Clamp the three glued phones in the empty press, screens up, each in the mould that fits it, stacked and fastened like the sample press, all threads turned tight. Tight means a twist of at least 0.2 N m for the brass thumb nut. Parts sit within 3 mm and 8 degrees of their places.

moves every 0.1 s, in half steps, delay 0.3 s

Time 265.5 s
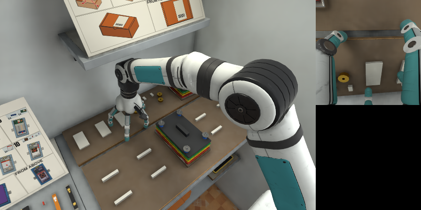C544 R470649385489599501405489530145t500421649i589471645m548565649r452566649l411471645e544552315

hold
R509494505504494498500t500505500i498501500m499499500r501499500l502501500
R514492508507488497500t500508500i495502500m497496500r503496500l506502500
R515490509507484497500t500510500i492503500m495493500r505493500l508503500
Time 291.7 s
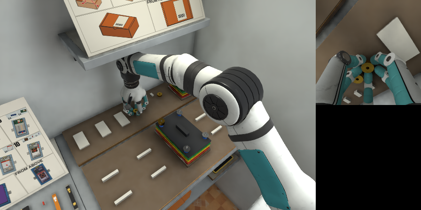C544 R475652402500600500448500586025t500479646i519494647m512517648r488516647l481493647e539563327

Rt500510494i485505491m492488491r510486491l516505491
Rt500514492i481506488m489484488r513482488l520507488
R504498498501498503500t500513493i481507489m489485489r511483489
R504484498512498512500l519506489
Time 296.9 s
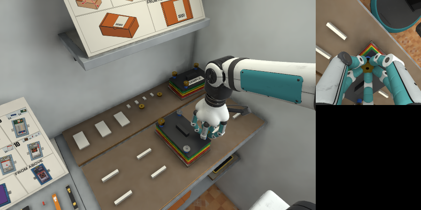C544 R543630355501600500410501456019t500481646i516495646m509513646r490514647l482494647e586533270

R503506499t499517490i477508485m489480486r512477485l526509483
R501512498t499518489i476509484m488480485r512477484l527509482
R500510500t499518489
R502504501500506500500t499517490r512477484l526509482
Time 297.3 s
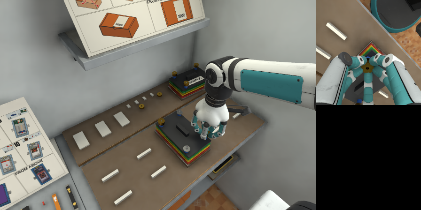C544 R543631355500600500410501456018t500481646i516494646m509513646r490514647l482494647e586533270

R502506501499544502500t499517490
R502508501499586502500t499517490
R502508501500604500500t499517490
R500508500500608500500t499517490
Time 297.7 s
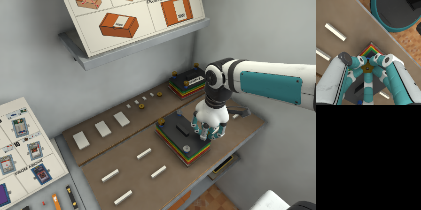C544 R543632355500600500408500461018t500482646i516494646m509513646r490514647l483494646e586533270

R503508499500608500500t499517490r512476483
R503508499497608501500t499517490m489480486
R503508499497608501500t499517490l527508482
R503508499500608500500t499517490
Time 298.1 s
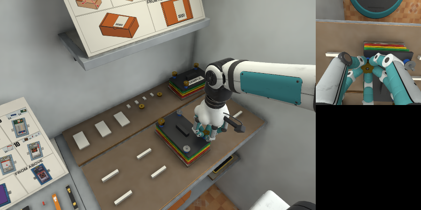C544 R543632355500600501411500545018t500482646i516495646m509513646r490514647l483495646e586533270

R502508497500608500500t499517490i477510484r511475483
R502508497499610502500t499517490
R502508497497610501500t499517490
R502508497498608499500t499517490
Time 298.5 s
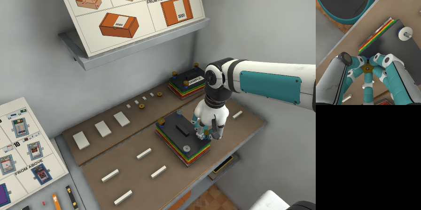C544 R543632355500600501460499592018t500482646i516495646m509513646r490514647l483495646e586533270

R502506497500608500500t499517490l527507482
R500506496499608502500t499517490
R500506496499608502500t499517490
R500506496500608500500t499517490
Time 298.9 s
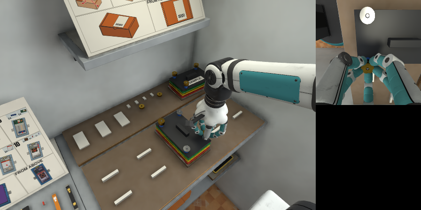C544 R543632356501600500539499592018t500482646i516495646m509513646r490514647l483495646e585533270

R500504496500608500500t499517490
R499504494499608502500t499517490
R499504494499610502500t499517490
R499504494500610500500t499513493i482507489m491484490r510482489l520506488
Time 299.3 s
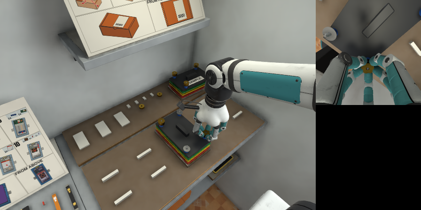C544 R543632356501600501593499536018t500482646i516495646m509513646r490514647l483494646e586533270

R498504496500608500500t500505498i494503497m497494497r503493497l507502497
R498504496500600500500t500499500i500501500m500501500r499500500l499500500
R499504497500564500500i500500499r499500500
R499504497499524502500i500500499m499500499
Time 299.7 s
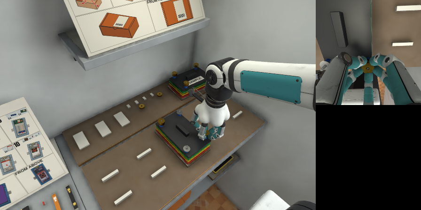C544 R544632355500600500591500458018t500482646i516495647m510513647r491514647l483495646e586533270

R498504499t500499499m500500499r499500499l499499499
Rt500497499i501500499m501502499r497501499l497498499
Rt500496499i502500499m501503499r497502499l496498500
R501500498500494500500r497502500l497499501
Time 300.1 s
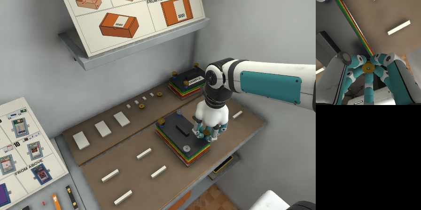C544 R543632355500600500568500427022t500480646i519493647m511515647r490516647l482495646e586533270

R501500498500458500500t500500501
R502500501500418500500t500502500i501500500r500501500
R502500501500400500500t500502500m500500501
R502498501500396500500t500501500
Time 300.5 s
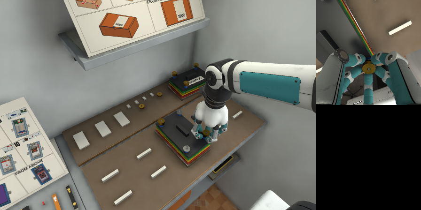C544 R543632355500600500572500431029t500476645i521493646m512517646r487518646l478493646e585533270

R502498501500396500500
R502500501500398500500t500499501m502501500r499501501
R502500501500398500500i501500501
R502500501500396500500r499501500
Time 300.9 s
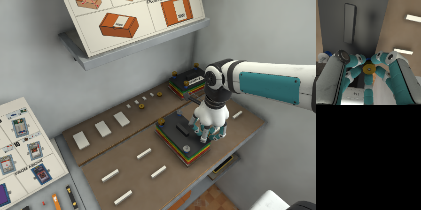C544 R543632355500600500600500508028t500478646i522493646m512518647r487518646l478493647e585533270

R502500501500396500500
R502500501500396500500
R503500499498398499500t500499500
R501500498498398499500
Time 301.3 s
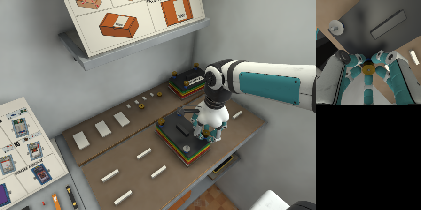C544 R543633355500600500573499569030t500477646i523493647m514519647r487519647l478493647e586533270

R500500500500396500500
R502500501499396502500
R502498501500398500500
R502498501500398500500
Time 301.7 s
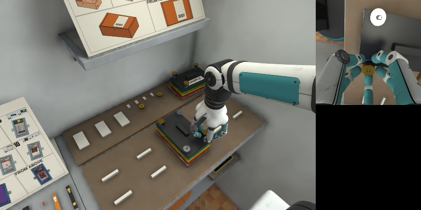C544 R543633355501600500504500600031t500476646i523493647m514519647r486519647l478493647e585533270

R500500500498396499500
R502500501498396499500
R502500501500396500500
R503498499500398500500
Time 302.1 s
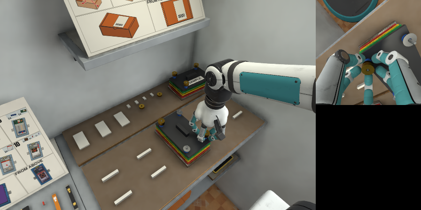C544 R543633355500600500433500574031t500476646i523493647m514519647r486519647l478493647e586533270

R501498498500398500500
R500500500500396500500
R502500501500396500500
R503500499500396500500
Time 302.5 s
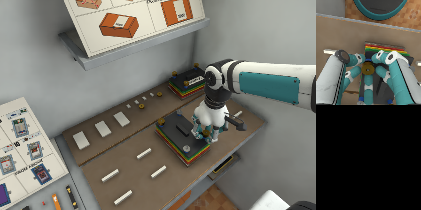C544 R543633355500600500400500506031t500476646i523493647m514519647r486519647l478493647e585533270

R503498499500398500500
R502498501500398500500
R502498501500396500500i498500500m499499500r500499500
R502500501500396500500t500504500i495501500m497496500r502496500l504501500
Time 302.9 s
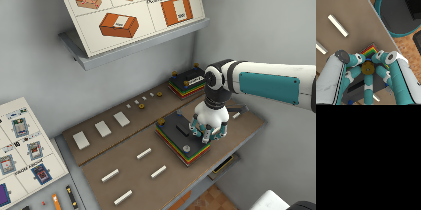C544 R543633355500600500425500434031t500476646i523493647m514519647r486519647l478493647e585533270

R501500498500398500500i494501500l505502500
R501500498500424500500t500504500i494502499m497496500r503496500
R502498501500466500500t500505500i499500499m496495500r503496500l505502500
R502498501500492500500t500499500i499500499m498497500r503496500l505502500
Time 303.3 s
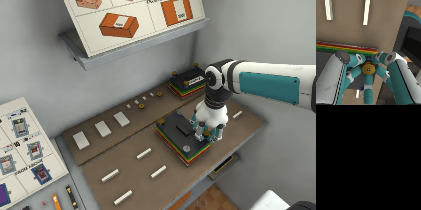C544 R543633355500600500493500400028t500478646i520493647m513517647r487518647l479493647e585533270

Rt500501499i497500499m499498499r501499499l501500499
Rt500508496i487504494m493489493r506491494l511503494
R502500501500528500500t500514493i480507489m489484488r510486489l517506489
R502500501500570500500t500514493m489483488r511485490l518506489
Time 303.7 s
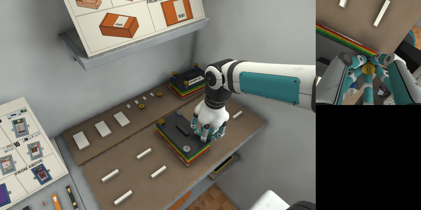C544 R543633355500600500518500402022t500479647i519494647m511515648r489515648l483494648e585533270

R500500500500596500500i481507489m489483488r510485490l518506489
R500498500500602500500t500514493i480507488m489482488r511484489l519507488
R503498499502602501500t500517491i476508485m487479484r513481486l522508485
R503498499502604501500t500518490i475509483m486478483r513480485l524508484
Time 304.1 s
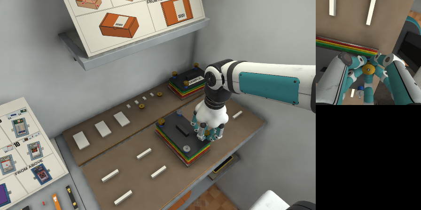C544 R543633355501600500484500401019t500481646i517494647m509514647r490514646l484494646e585533270

R503498499499604502500
R501498498499604502500
R501498498500604500500t500517490l523509484
R501498498500604500500
